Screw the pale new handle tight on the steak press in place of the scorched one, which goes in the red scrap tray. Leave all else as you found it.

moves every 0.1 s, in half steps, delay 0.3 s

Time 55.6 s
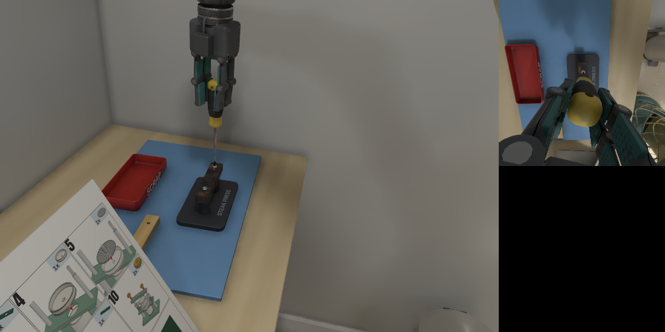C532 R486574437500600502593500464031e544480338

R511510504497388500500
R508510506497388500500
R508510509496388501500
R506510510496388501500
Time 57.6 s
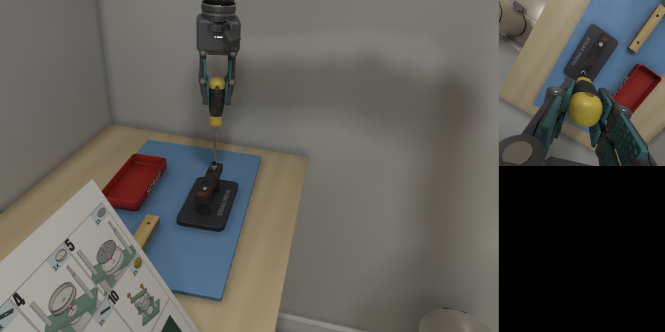C532 R487574443501600500401501489031e597494401

R509478489500586500500
R511486482500606500500
R510494478499610498500
R508496472499608498500
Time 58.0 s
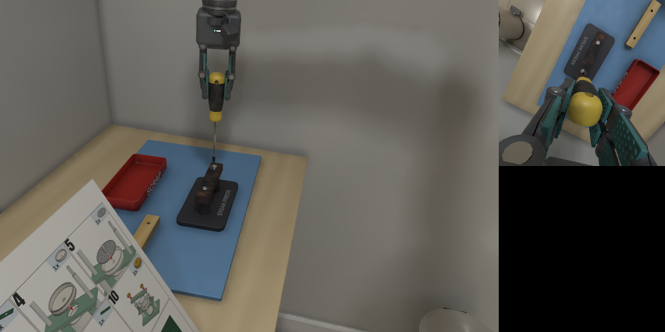C532 R487571443500600500400500504031e597491398

R505498469499608498500
R504498468500608497500
R502498466499610498500
R499500466499610498500
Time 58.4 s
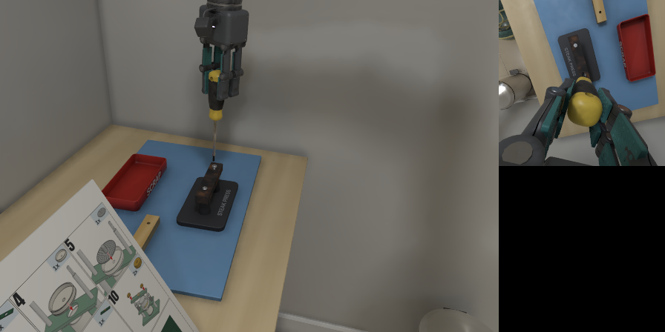C532 R489569438499600500434500575031e592481383

R498500467499608498500
R494500468499608498500
R492498470500608497500
R491498471500608497500
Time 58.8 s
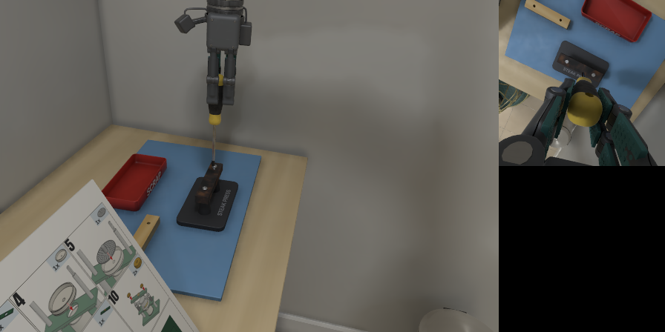C532 R490569431500600500510500600031e582472364

R489500472499608498500
R489498475500608500500
R489498478502608499500
R489500481500608497500
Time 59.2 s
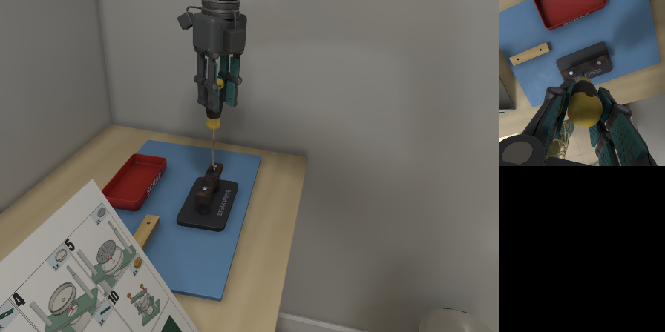C532 R488569425500600500580500561031e567470344

R488500484499608498500
R489502488500602500500e442528449
R492502491500594500500e471516473
R493504495500588500500e490506495
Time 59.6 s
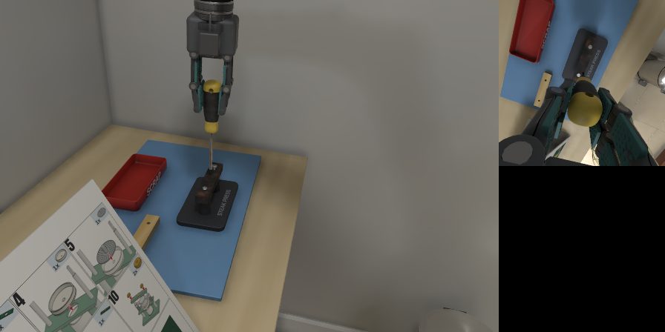C532 R486569420500600500599500483031e551474326

R497510503500582500500e495502507
R497512505500568500500e494504508
R497508503500550500500e487508501
R498504501500532500500e490506498
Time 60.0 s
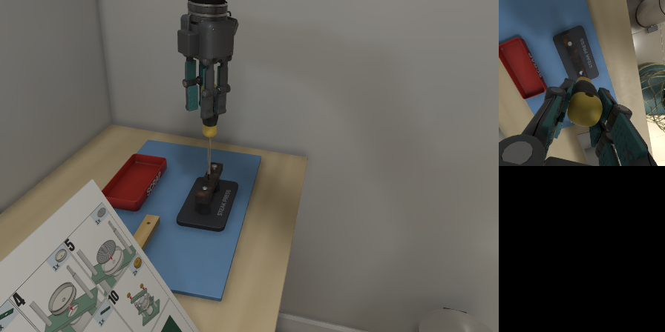C532 R484570418500600500569500427031e543478319

R500502500500516500500e501500504
R501500502500506500500
hold
hold
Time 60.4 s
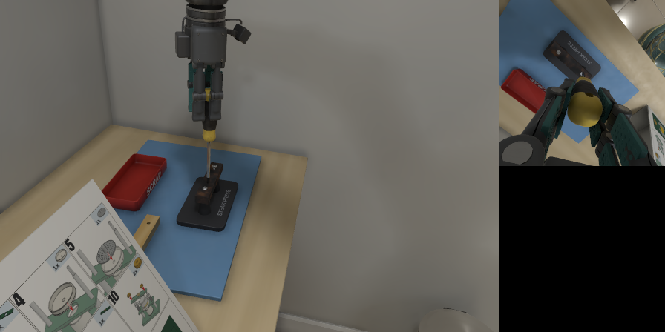C532 R483572419500600500527500404031e542479320

R499500498500494500500
R495502494500462500500
R492504491500426500500
R495502491500410500500
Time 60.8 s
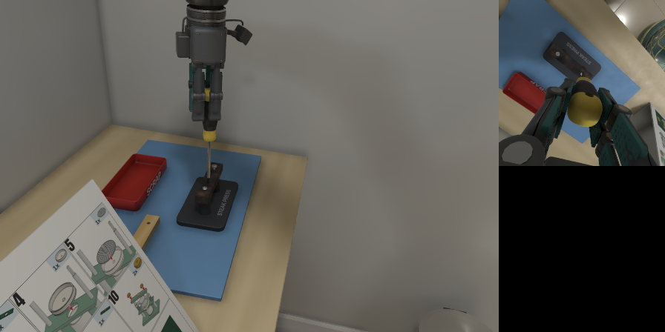C532 R483572419500600500525500403031e542479320

R502502493500408503500
R505506493500408503500
R506508495500412500500
R503510497500446500500
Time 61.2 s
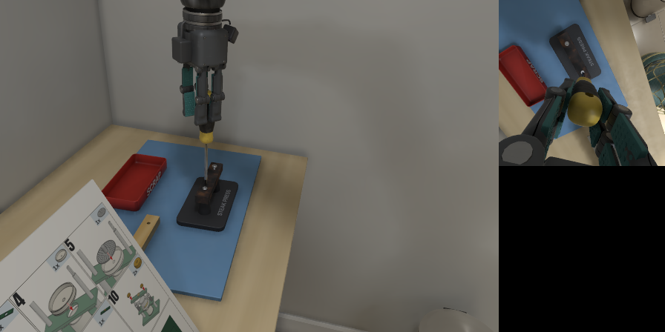C532 R482573417501600500565500424031e549475326

R500510497500482500500
R500508497
R499510498
hold
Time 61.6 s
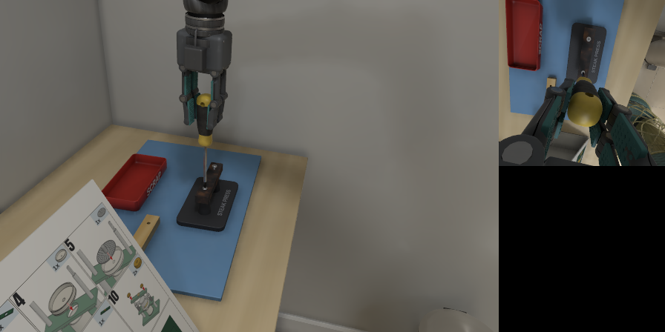C532 R483575417500600500596500472031e560471336

hold
R500510500
hold
R500510500498494501500
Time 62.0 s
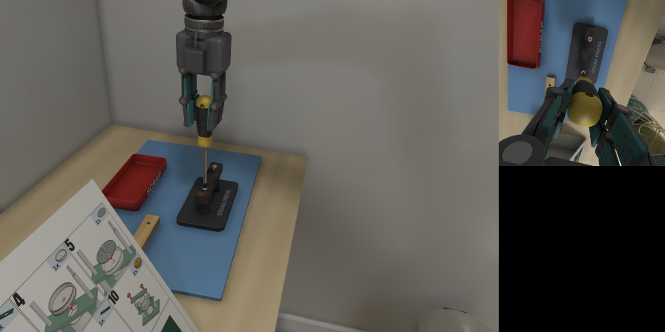C532 R483575416500600500597500474031e559471336

R504510499498454501500e538492541
R510510496498412501500
R513510499498394501500
R513510499498390501500
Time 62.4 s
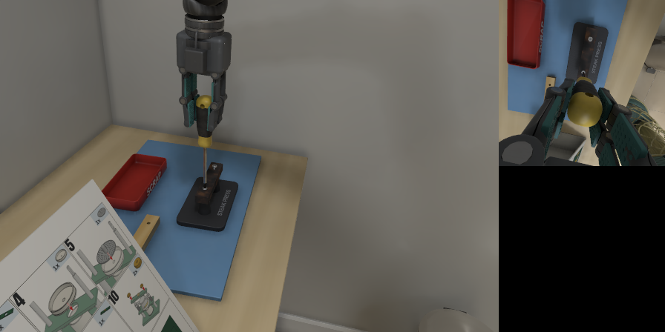C532 R483575416500600501597500475031e560471336

R510510502497388500500
R511508506497388500500
R511508509496390501500
R506508510497390500500e565534605
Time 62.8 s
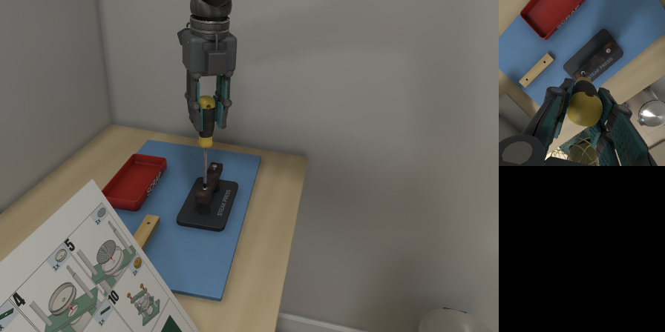C532 R485575416500600502588499547031e575469350

R504508510497388500500
R501508513497388500500
R498508513497388500500
R496508511497388500500
